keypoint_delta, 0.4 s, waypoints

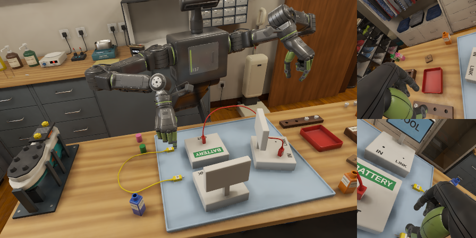R -63 534 619, 6 100 0, 6 -1 -100, 17, tips 15 25 124, 15 69 125, 6 43 74, -10 40 66, -21 39 59. L 405 372 755, 0 100 0, -66 0 75, 17, tips 15 -25 124, 15 -69 125, 6 -43 74, -10 -40 66, -22 -39 59. Base. Camera 612, -5 57 82, 100 9 0

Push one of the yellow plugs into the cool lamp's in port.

R461504451520499504525497496t500499500i500500500m500500501r500500499l500500499 L502501500495499503501499497t500501500i501500500m500500500r500500500l501500500 B499501500
